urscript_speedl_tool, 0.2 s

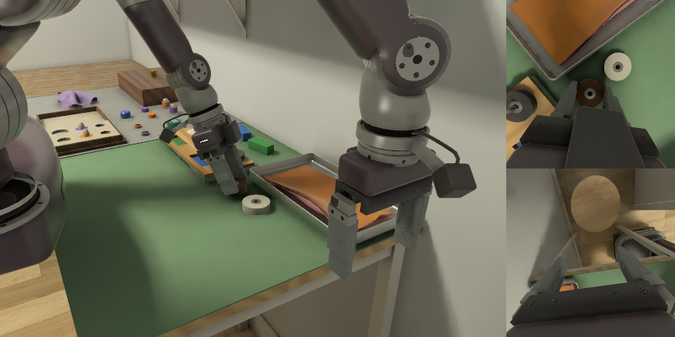R 139 289 392, 0 100 1, -86 1 -51, 94. L -39 370 726, 35 93 -10, -26 0 -97, 49. Base. Camera 398, 0 43 90, 100 1 0

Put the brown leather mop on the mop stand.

speedl(in_tool([0.000, 0.000, 0.000, 0.00, 0.00, 0.00]), a=5) # right
rq_move(1) # right
speedl(in_tool([0.046, -0.022, -0.149, 0.00, 0.00, 0.00]), a=5) # left
rq_move(148) # left
set_base([0.000, 0.000, 0.00])
